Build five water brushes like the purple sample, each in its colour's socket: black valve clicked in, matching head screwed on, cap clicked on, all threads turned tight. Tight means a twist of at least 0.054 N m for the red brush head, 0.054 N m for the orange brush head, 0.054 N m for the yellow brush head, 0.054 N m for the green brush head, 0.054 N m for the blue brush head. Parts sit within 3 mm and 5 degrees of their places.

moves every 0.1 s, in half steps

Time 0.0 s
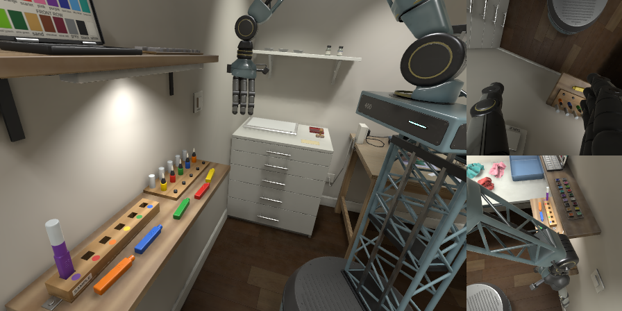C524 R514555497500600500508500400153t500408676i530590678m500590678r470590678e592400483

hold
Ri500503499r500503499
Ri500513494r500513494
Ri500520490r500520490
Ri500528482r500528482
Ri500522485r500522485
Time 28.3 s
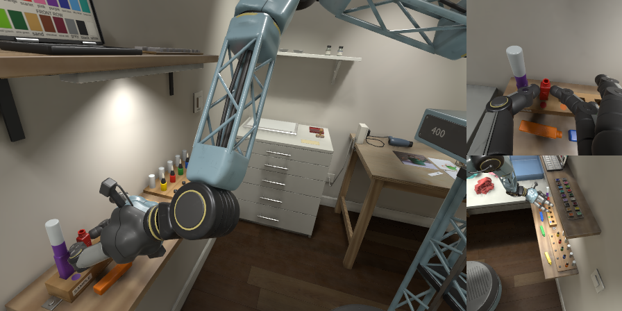C524 R441594339416549522523498597019t500479676i530602672m500521678r470602672e533466383

Rt500499500m500501500
Rt500498500
Rm500502500
R502498500i500501499m500501500r500501499
R520492496t500497500i500512493m500502500r500512493
R538486490496500500500t500497500i500517489m500501500r500517489
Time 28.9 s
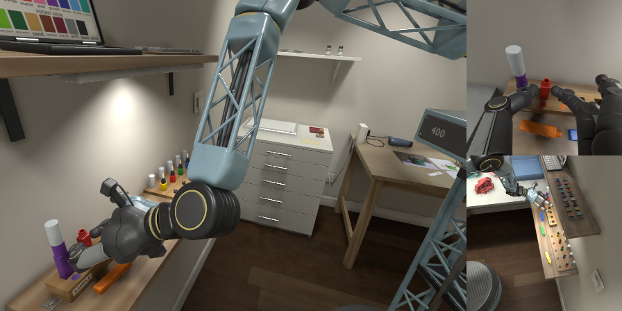C524 R441594339415549522523498597022t500477676i530603672m500523678r470603672e533465383

R548480486476506496500i500517488r500517489
R546480488450514494500i500511491r500511491
R536482492432522490500i500507494r500507495
R526488496426526485500e531506616
R518492494426530481500r500504496e533516616
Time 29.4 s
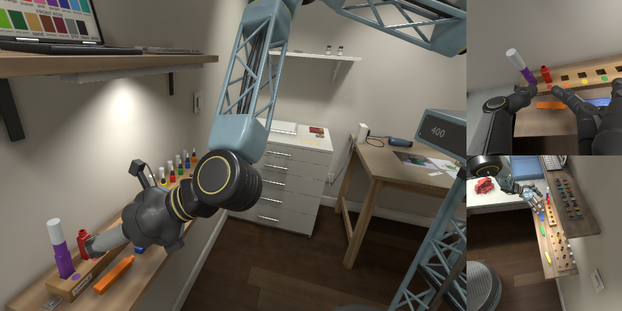C524 R453590336421561510537534586026t500475676i530623658m500524678r470622659e538461401

R516498496428530478500i500501499r500502498
R512500498430532476500i500501499
R510504498430536474500
R508508500432538470500
R508510502436540468500
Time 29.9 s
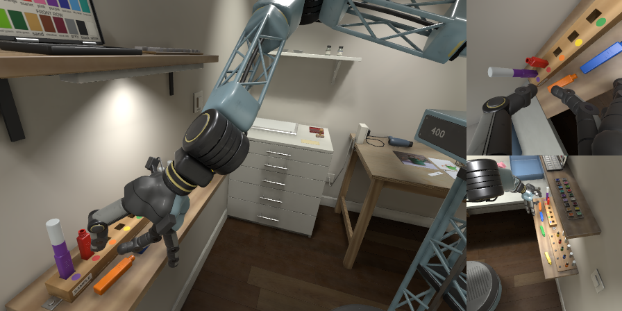C524 R456591335437577490569562539026t500475676i530624657m500524678r470624657e546469424

R504512502438542464500
R504518500440544460500e520538548
R498522500444544458500e514544538
R498526500450544458500e508552530
R494528498458538460500e504562524
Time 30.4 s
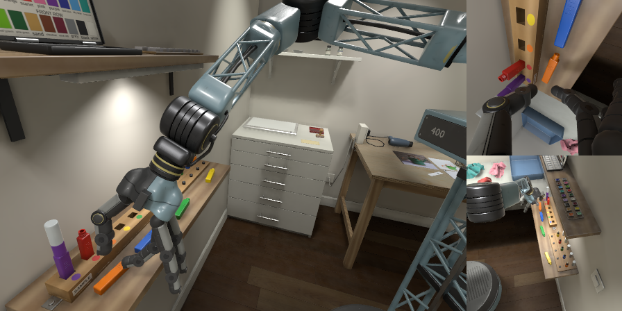C524 R457595335457585471590538480026t500475676i530624657m500524678r470624657e550479435

R494532498466532464500e500564516
R492532500476522474500e500558512
R494528502486514486500e500544508
R496516502e500526504
R500508502500502498500e498508498
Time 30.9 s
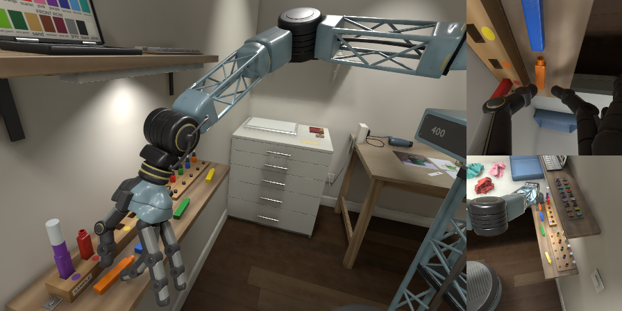C524 R456602334468587461590515459026t500475676i530624657m500524678r470624657e550491437

Re498496496
R500500500
hold
R500498500
hold
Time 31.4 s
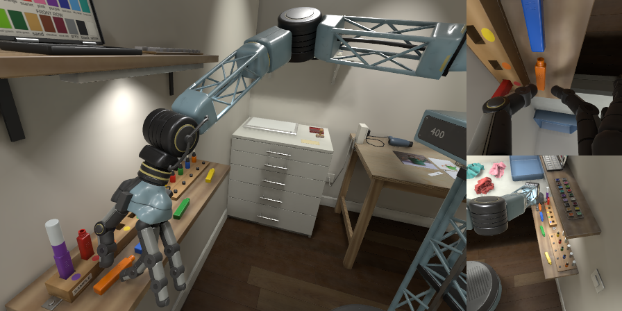C524 R456602335469587462590514459026t500475676i530624657m500524678r470624657e549491437

hold
hold
hold
hold
R498498502
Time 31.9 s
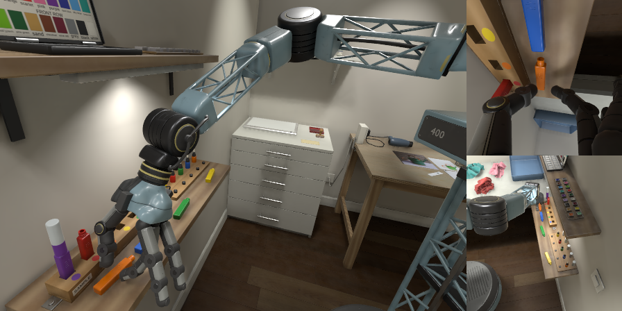C524 R456602335469587462590514459026t500475676i530624657m500524678r470624657e549491437

hold
hold
hold
hold
hold
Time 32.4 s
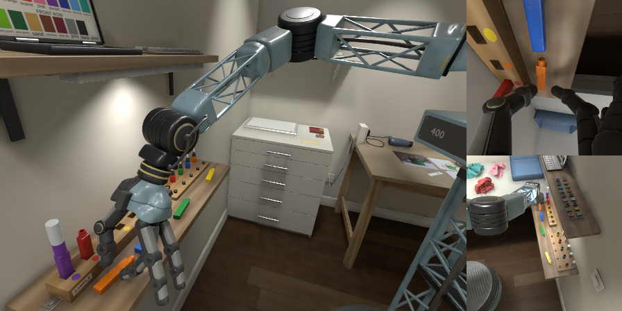C524 R456602335469587462590514459026t500475676i530624657m500524678r470624657e549491437

hold
R504504502500496500500
R506508504498492500500
R504512504
R500514504500496500500
R498514500
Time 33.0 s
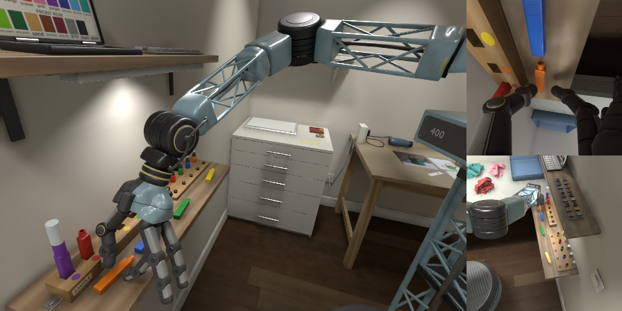C524 R457604336470587460592514462026t500475676i530624657m500524678r470624657e550494438

R498514500
R498510500
R500506500
R504504498
R512504496t500499500
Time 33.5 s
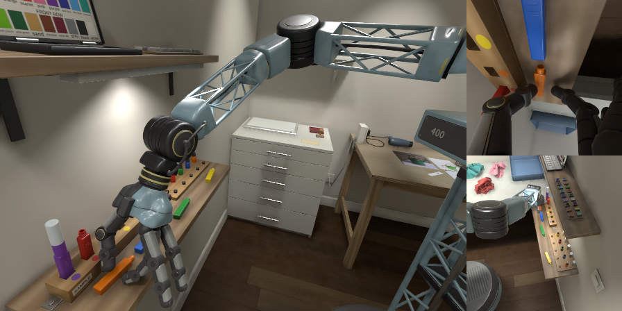C524 R456606335470587460592514463026t500475676i530624657m500524678r470624657e550495438

R516502494
R516502492
R508496496
R504492500
R504488512498502498500
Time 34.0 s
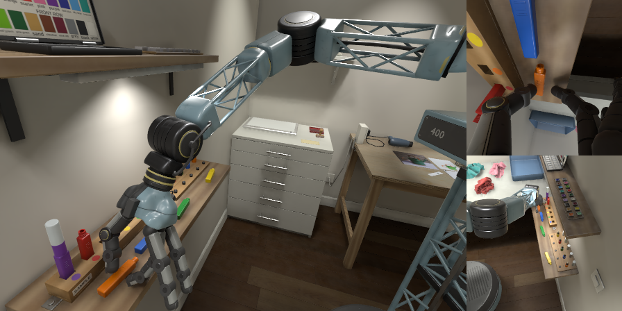C524 R459606335470587460592515463027t500474676i530624657m500524678r470624657e550493438

R506488522498502496500
R508488530498504494500
R508488530496504494500
R508490530
R506490528498502496500
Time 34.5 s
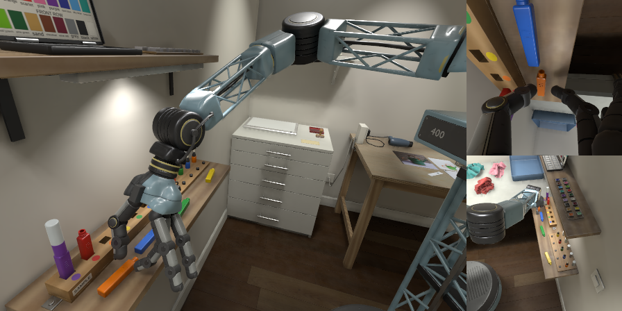C524 R461603341472587459591510460027t500474676i530624657m500524678r470624657e554493444

R504494518
hold
R500500500
R500500502
R500500502
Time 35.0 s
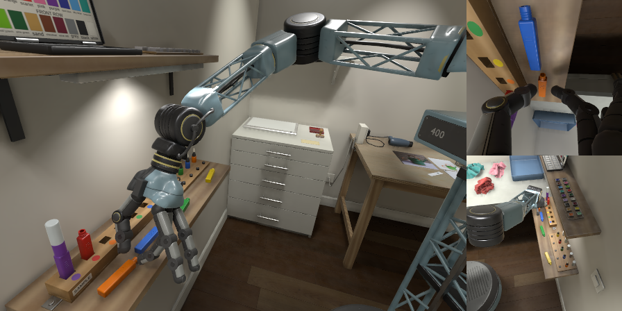C524 R461602344473587459591509459027t500474676i530624657m500524678r470624657e556493445

hold
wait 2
R500500498
hold
R500500496
hold
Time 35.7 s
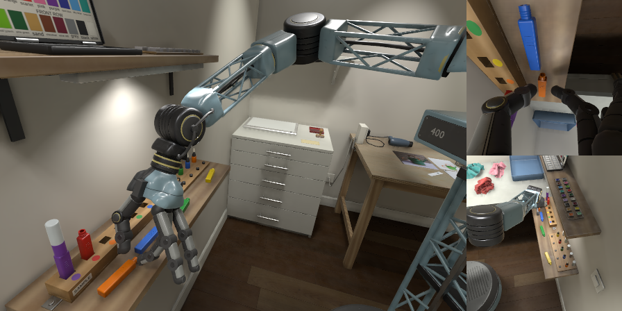C524 R461602343473587459591509459027t500474676i530624657m500524678r470624657e555493445

hold
hold
R496504500500498500500
R494510500498496500500
R492516498498496500500
R494520498
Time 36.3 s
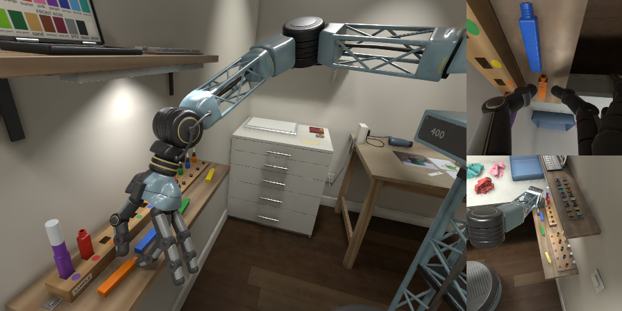C524 R460604343474587458592508461027t500474676i530624657m500524678r470624657e555496445

R494520494
R496520494
R496514496
R498510498
hold
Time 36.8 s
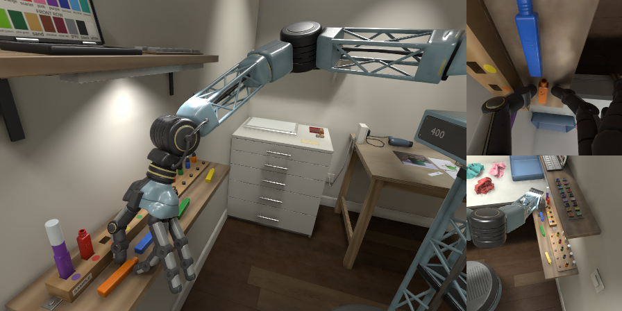C524 R459608342474587457592508461027t500474676i530624657m500523678r470624657e554498443

hold
Rt500502500m500499501
Rt500505500m500496501
Rt500505500
Rt500505500m500495500
Rt500505500m500495500
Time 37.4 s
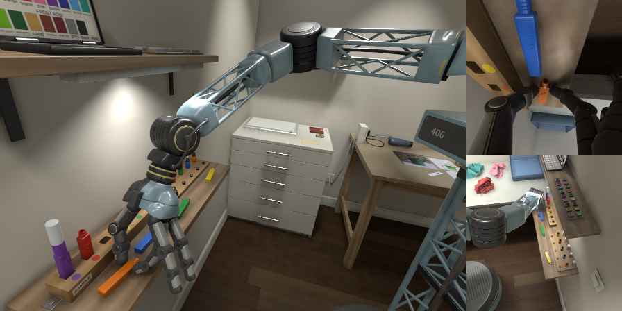C524 R459608342474587457592508461019t500478676i530624657m500520678r470624657e554499443

Rt500502499i500499501m500496499
Rt500505498i500496503m500491497r500495504
R498506502t500508496i500493506m500485494r500493506
Rt500509497i500492506r500492506
Rt500509497i500492506r500492506
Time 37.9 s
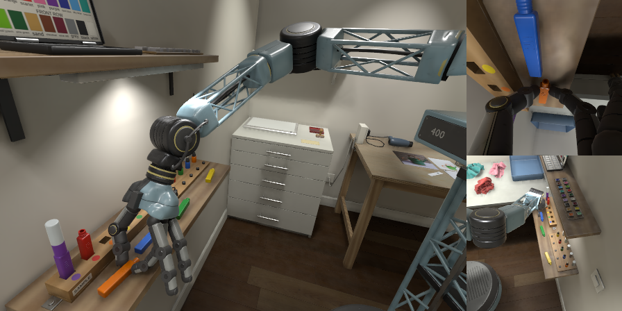C524 R459608342474587457592508461015t500480675i530617662m500518677r470617663e554499443

R500502502502500500500i500492506r500492506
Ri500492505r500492505
Ri500492505r500492505
Ri500492505r500492505
R500498502i500493504r500492505
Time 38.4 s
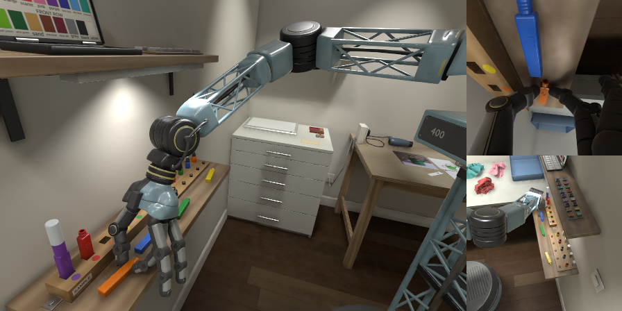C524 R459608342474587458592508461015t500480675i530607669m500518677r470607670e553498443

R500492500i500493504r500492505
R500478500504494506500t500507497i500493504m500489496r500491504
R500460498510486516500t500504498i500494503m500493498r500494503e502460500
R498448500520476528500t500503499m500495499r500498501e502434496
R498444500532466540500t500504499i500500501m500494499r500502499e498406482
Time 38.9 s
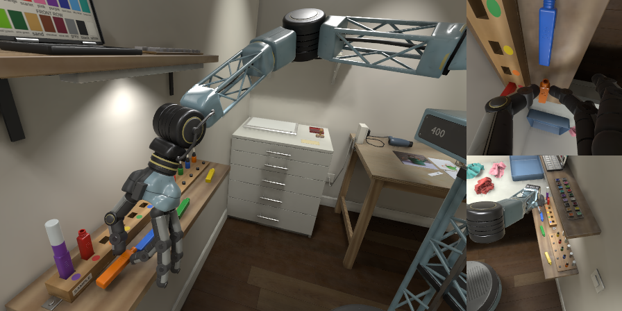C524 R458600342467587463593525474016t500479675i530597674m500519678r470597675e554491443

R498446502540460546500t500506498i500500501m500491497r500501499e498400476
R498450502546458546500t500507498i500499501m500489496r500499500e498414474
R498456506550458544500t500508497i500497501m500487495r500498501e498434476
R496460510554456542500t500509497m500486495e496446474
R494462510560456542500i500498501r500498501
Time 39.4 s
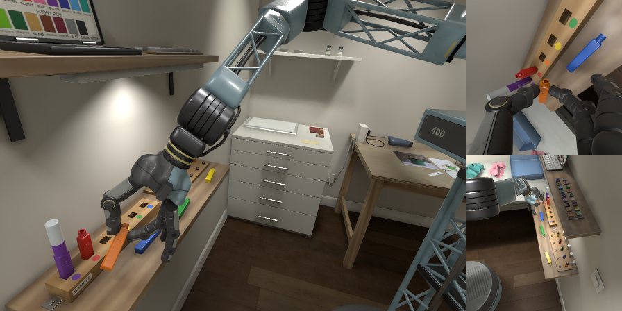C524 R457588344444580482576559527015t500480675i530596676m500518678r470596676e553471437

R490464512564458538500
R488472512568462536500
R480476514570464532500
R474484516574466529500
R468494518576470525500
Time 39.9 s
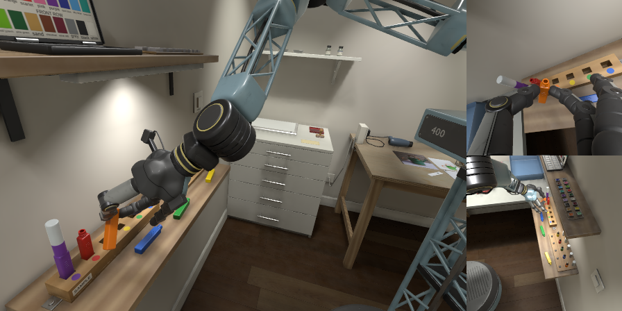C524 R452581348424565504541543580015t500480675i530595676m500518678r470595676e548458422

R464504516576474523500e459488406
R462512514570478516500
R466518512558484512500
R476520508540492508500
R488520504522498504500
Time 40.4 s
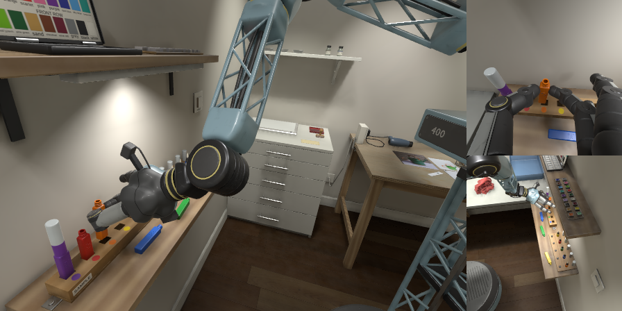C524 R444584351415549519523503597015t500480675i530595676m500518678r470595676e539458401

R494512504510500502500
Rt500507498i500499500m500490496
Rt500504499m500494498
Rt500503499i500503498m500495498r500503499
Ri500506497r500505498
